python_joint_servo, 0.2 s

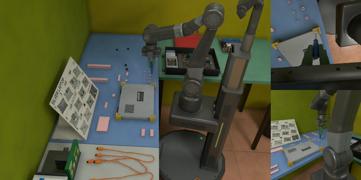R joints 3 1 107 6 76 -91, 323 -53 174, -8 11 -99, -99 6 8, 13. Torso joints 373. Base. Camera 95 1314 1151, 18 -74 -65, -97 -24 0
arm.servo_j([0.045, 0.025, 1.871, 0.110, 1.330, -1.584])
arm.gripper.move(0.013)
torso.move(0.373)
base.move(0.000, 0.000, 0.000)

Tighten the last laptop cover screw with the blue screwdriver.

arm.servo_j([0.049, 0.023, 1.872, 0.113, 1.331, -2.056])
arm.gripper.move(0.004)
